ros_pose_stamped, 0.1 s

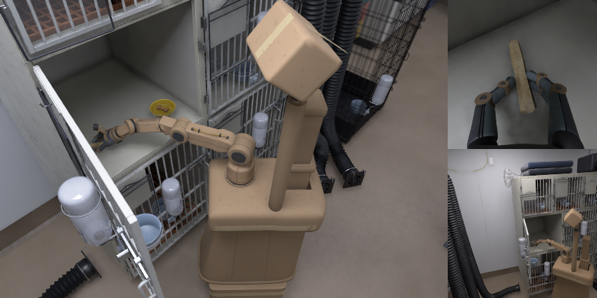R 659 -169 948, 81 -12 -57, -1 -98 20, 19, tips 0 -18 123, 10 12 124, -10 18 124. Camera 146 831 1973, -2 -69 -73, -100 2 0
pose: {position: {x: 0.6588, y: -0.1693, z: 0.9479}, orientation: {x: 0.885, y: 0.042, z: 0.455, w: 0.092}}
gripper: {position: 0.0186}
thumb: {thumb_x: 0.0000, thumb_y: -0.0178, thumb_z: 0.1230}
index: {index_x: 0.0097, index_y: 0.0125, index_z: 0.1237}
middle: {middle_x: -0.0097, middle_y: 0.0180, middle_z: 0.1240}

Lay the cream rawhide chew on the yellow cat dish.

pose: {position: {x: 0.6583, y: -0.1704, z: 0.9482}, orientation: {x: 0.885, y: 0.046, z: 0.453, w: 0.098}}
gripper: {position: 0.0036}
thumb: {thumb_x: 0.0000, thumb_y: -0.0128, thumb_z: 0.1220}
index: {index_x: 0.0097, index_y: 0.0095, index_z: 0.1227}
middle: {middle_x: -0.0097, middle_y: 0.0139, middle_z: 0.1230}
